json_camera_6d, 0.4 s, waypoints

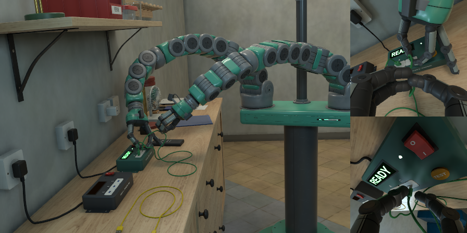R -130 112 1440, 18 90 -39, 82 8 56, 52, tips 0 -9 146, 12 104 127, -12 17 147. L -58 55 1419, -73 68 8, 33 25 91, 0, tips 0 7 130, 12 -3 130, -12 -2 132. Camera 1279, -8 -97 -22
{"right": {"position": [-0.130, 0.112, 1.440], "rotation": [-0.540, 0.420, 0.730, 0.823, 0.082, 0.562], "gripper": 0.052, "thumb": [0.000, -0.009, 0.146], "index": [0.012, 0.104, 0.127], "middle": [-0.012, 0.017, 0.147]}, "left": {"position": [-0.058, 0.055, 1.419], "rotation": [-0.595, -0.694, 0.405, 0.331, 0.248, 0.910], "gripper": 0.000, "thumb": [0.000, 0.007, 0.130], "index": [0.012, -0.003, 0.130], "middle": [-0.012, -0.002, 0.132]}}

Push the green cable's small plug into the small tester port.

{"right": {"position": [-0.129, 0.114, 1.438], "rotation": [-0.523, 0.415, 0.744, 0.837, 0.085, 0.541], "gripper": 0.053, "thumb": [0.000, -0.010, 0.146], "index": [0.012, 0.104, 0.127], "middle": [-0.012, 0.017, 0.147]}, "left": {"position": [-0.058, 0.055, 1.419], "rotation": [-0.595, -0.694, 0.405, 0.331, 0.248, 0.910], "gripper": 0.000, "thumb": [0.000, 0.005, 0.128], "index": [0.012, -0.002, 0.129], "middle": [-0.012, 0.002, 0.129]}}
